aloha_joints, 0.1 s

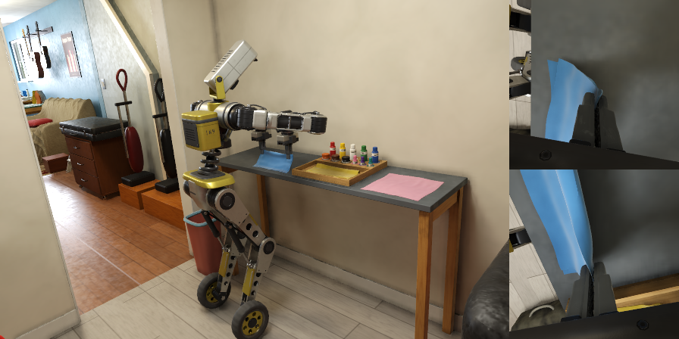R joints 77 38 -87 118 79 -91 -15, 360 -110 72, 0 0 -100, 100 9 0, 3. L joints 77 35 -88 120 -101 91 0, 343 91 71, 0 0 -100, 100 8 0, 2. Torso joints 381. Base. Camera -882 -1576 598, 55 79 -29, 80 -59 -9
[1.349, 0.610, -1.531, 2.103, -1.771, 1.588, 0.000, 0.02, 1.345, 0.666, -1.512, 2.068, 1.377, -1.583, -0.266, 0.03, 0.381, 0.000, 0.000, 0.000]

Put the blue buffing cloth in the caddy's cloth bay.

[1.393, 0.609, -1.490, 2.133, -1.703, 1.633, 0.028, 0.00, 1.387, 0.671, -1.473, 2.098, 1.440, -1.629, -0.245, 0.00, 0.381, 0.000, 0.000, 0.000]
